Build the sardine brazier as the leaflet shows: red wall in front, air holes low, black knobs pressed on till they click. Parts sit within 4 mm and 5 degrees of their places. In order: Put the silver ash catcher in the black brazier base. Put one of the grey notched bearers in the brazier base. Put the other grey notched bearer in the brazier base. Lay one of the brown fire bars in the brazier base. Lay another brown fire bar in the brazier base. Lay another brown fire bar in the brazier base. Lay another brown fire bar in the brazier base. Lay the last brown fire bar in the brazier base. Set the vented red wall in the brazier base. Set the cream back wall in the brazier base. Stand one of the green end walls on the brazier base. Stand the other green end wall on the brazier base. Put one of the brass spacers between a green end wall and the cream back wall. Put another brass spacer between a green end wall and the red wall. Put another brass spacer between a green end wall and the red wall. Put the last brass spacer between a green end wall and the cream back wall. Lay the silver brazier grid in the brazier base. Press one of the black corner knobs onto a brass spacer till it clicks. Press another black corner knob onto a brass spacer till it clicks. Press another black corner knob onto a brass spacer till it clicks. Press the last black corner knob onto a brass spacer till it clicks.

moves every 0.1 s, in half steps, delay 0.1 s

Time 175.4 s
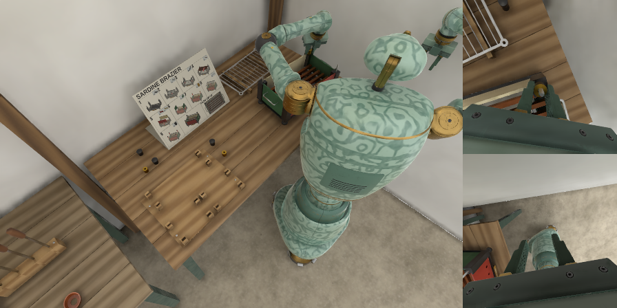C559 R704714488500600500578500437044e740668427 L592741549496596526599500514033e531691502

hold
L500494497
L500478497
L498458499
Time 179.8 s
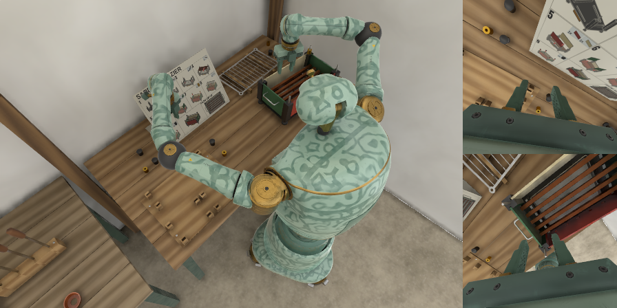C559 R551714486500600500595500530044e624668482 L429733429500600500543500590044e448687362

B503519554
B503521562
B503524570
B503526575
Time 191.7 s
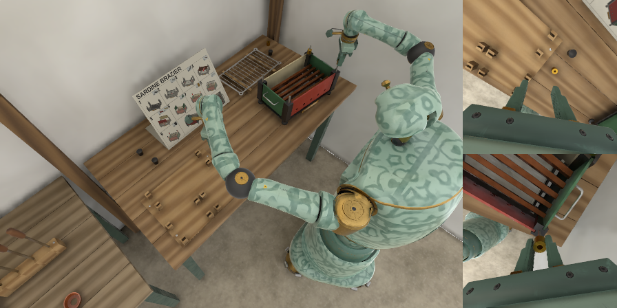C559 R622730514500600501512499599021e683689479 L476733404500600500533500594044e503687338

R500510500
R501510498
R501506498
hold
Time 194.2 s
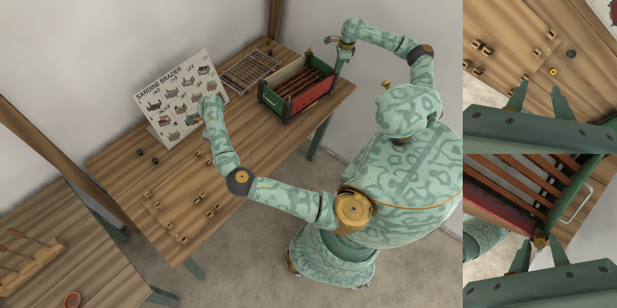C559 R622737514500600500512500599034e684692478 L477737406500600500529500596044e503688340

R509446523501476496500 L510528519500492500500
R514476546499456492500 L505510507
R520508561500444490500
R521526566503440490500
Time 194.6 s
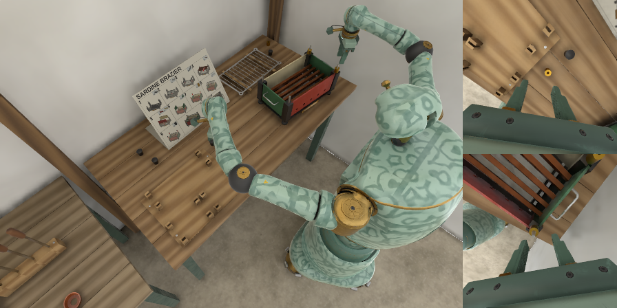C559 R624726519503600500496500600044e680688479 L479743411501600500522500597044e504692344

R522538567505440488500
R522542567506440489500
R520548563508438491500
R518552559509438492500
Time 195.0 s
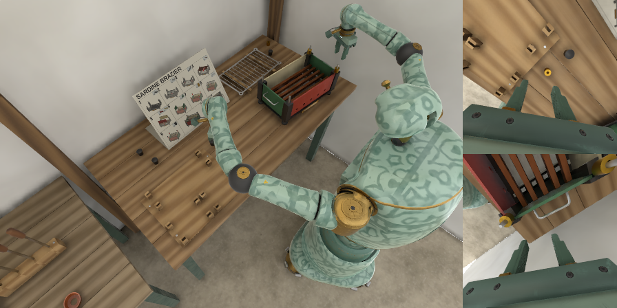C559 R628733533509599504455500589044e674693481 L479743411500600500522500597044e504691344

R515558554509440492500
R513564547511440493500
R509570539511438493500e508528496
R509572530512438495500
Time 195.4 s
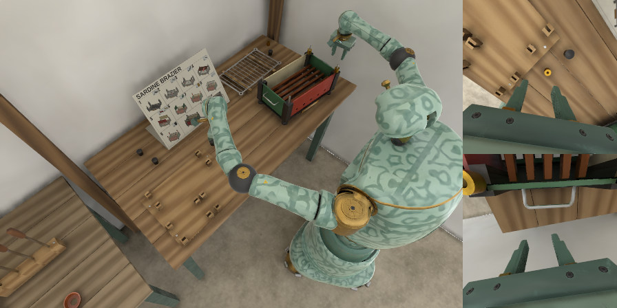C559 R631745544511599513422500562044e671699481 L479743411500600500523500597044e504691344

R506568521514444496500
R503560513513452497500
R501538506507470498500
hold
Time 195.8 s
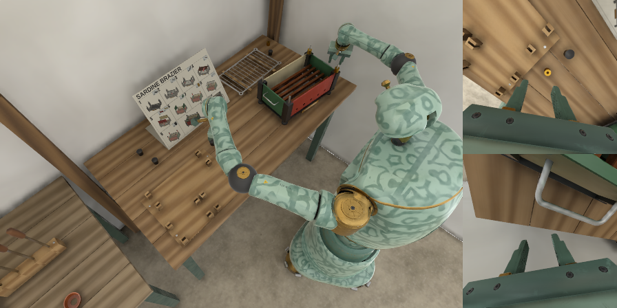C559 R632759549507597524404500527044e675705480 L480743411500600500523500597044e504691344

hold
hold
hold
B502495504
B505486511
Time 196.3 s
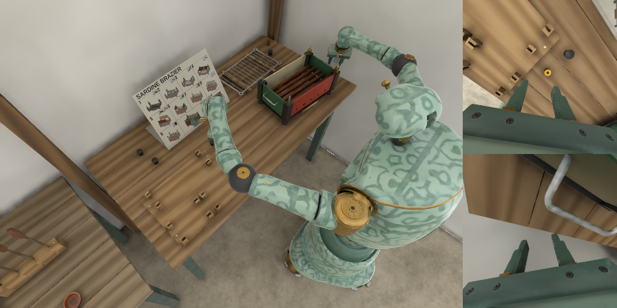C559 R632761549506597525403500522044e675705480 L480743411500600500523500597044e504691344

B508476521
B512466529
B516458536
B519451541
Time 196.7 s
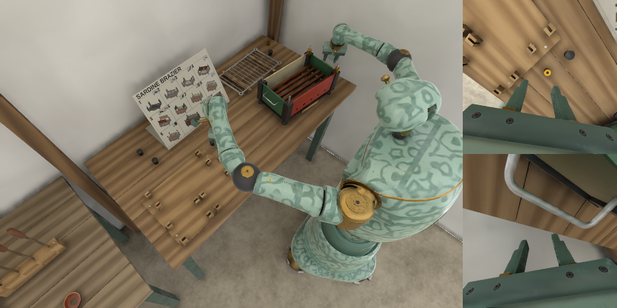C559 R625760557505597526401500517044e672705490 L480743411500600500517500598044e508691346

B521444547
R500500500 B523439551
B524437554
B525435555
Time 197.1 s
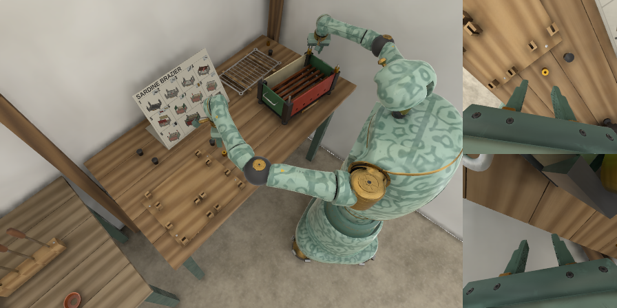C559 R606761577501597526400500504044e661705516 L481743413500600500504500600044e518691352

L498500499 B525435555
B525437554
B524440552
B521444547
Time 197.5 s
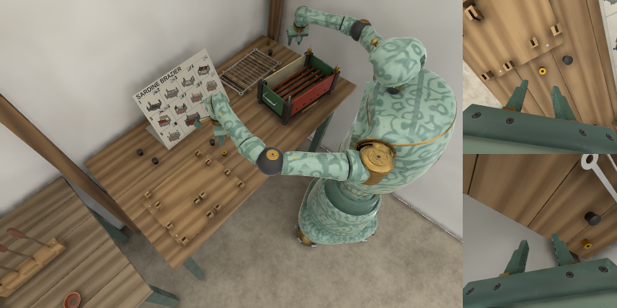C559 R579761596497597526401500488044e643705545 L482743415500600500488500599044e528691360

B518451541
B515458535
B512467528
B509477520
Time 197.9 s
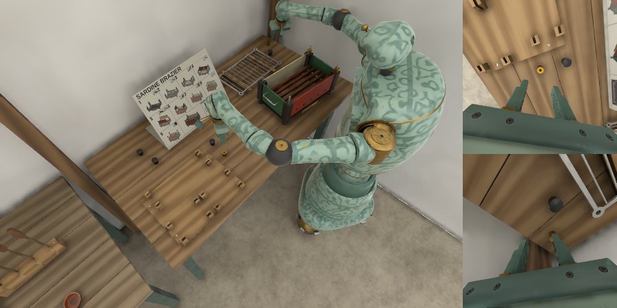C559 R557761608494597525403500476044e626705566 L483743416500600500476500597044e535691368

B505487511
hold
hold
hold
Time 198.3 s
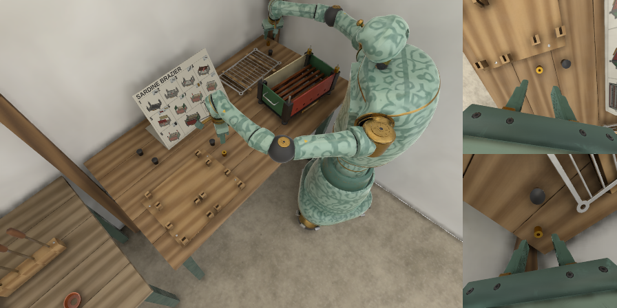C559 R549761611493597525404500472044e621705572 L483743417500600500473500596044e537691370

hold
hold
hold
hold
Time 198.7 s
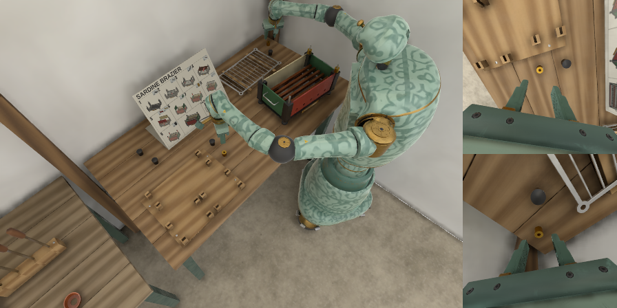C559 R549761611493597525404500472044e621705572 L483743417500600500473500596044e537691370

L503530500
L504564501
L504596501
L504606501
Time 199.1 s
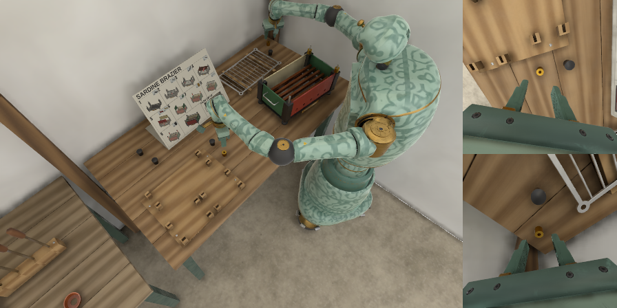C559 R549761611493597525404500472044e621705572 L483752417501600500473500596044e537695370

L506608499
L503596500
L503572500500498503500
L503550500
